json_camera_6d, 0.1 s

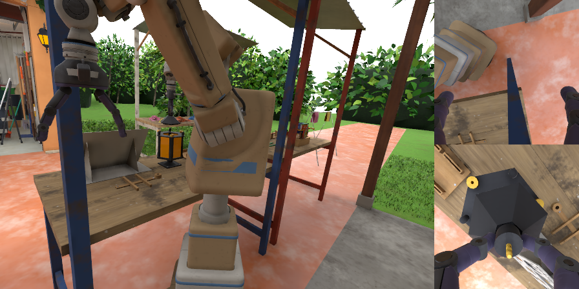R -305 -205 1348, -8 97 25, 3 25 -97, 24, tips 0 -19 145, 0 22 146. L -286 -26 451, -9 97 24, -80 7 -59, 126, tips 0 75 146, 0 -74 147. Base. Camera 515, 9 -97 -24
{"right": {"position": [-0.305, -0.205, 1.348], "rotation": [0.996, 0.073, 0.050, 0.030, 0.250, -0.968], "gripper": 0.024, "thumb": [0.000, -0.019, 0.145], "index": [0.000, 0.022, 0.146]}, "left": {"position": [-0.286, -0.026, 0.451], "rotation": [0.588, 0.244, -0.771, -0.804, 0.073, -0.590], "gripper": 0.126, "thumb": [0.000, 0.075, 0.146], "index": [0.000, -0.074, 0.147]}, "base": [0.000, 0.000, 0.000]}

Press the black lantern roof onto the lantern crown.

{"right": {"position": [-0.301, -0.201, 1.359], "rotation": [0.997, 0.076, 0.033, 0.013, 0.248, -0.969], "gripper": 0.010, "thumb": [0.000, 0.012, 0.128], "index": [0.000, -0.026, 0.115]}, "left": {"position": [-0.285, -0.025, 0.450], "rotation": [0.588, 0.246, -0.771, -0.804, 0.074, -0.590], "gripper": 0.126, "thumb": [0.000, 0.075, 0.146], "index": [0.000, -0.074, 0.147]}, "base": [0.000, 0.000, 0.000]}
